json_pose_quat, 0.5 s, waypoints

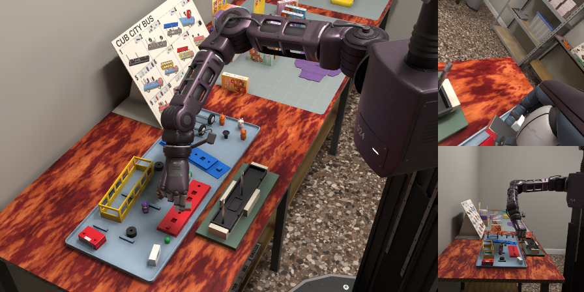R 482 -145 97, 0 0 -100, 30 95 0, 7, tips 13 26 104, 13 53 105, 6 38 53, -8 35 47, -18 35 43. Base. Camera 613 658 987, -20 -73 -66, -97 26 0
{"arm": {"position": [0.482, -0.145, 0.097], "rotation": [0.002, 0.154, 0.988, 0.001], "gripper": 0.007, "thumb": [0.013, 0.026, 0.104], "index": [0.013, 0.053, 0.105], "middle": [0.006, 0.038, 0.053], "ring": [-0.008, 0.035, 0.047], "little": [-0.018, 0.035, 0.043]}, "base": [0.000, 0.000, 0.000]}

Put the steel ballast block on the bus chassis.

{"arm": {"position": [0.384, -0.159, 0.124], "rotation": [0.000, -0.248, 0.969, 0.000], "gripper": 0.000, "thumb": [0.014, 0.039, 0.099], "index": [0.015, 0.040, 0.101], "middle": [0.006, 0.038, 0.052], "ring": [-0.009, 0.036, 0.047], "little": [-0.018, 0.034, 0.043]}}
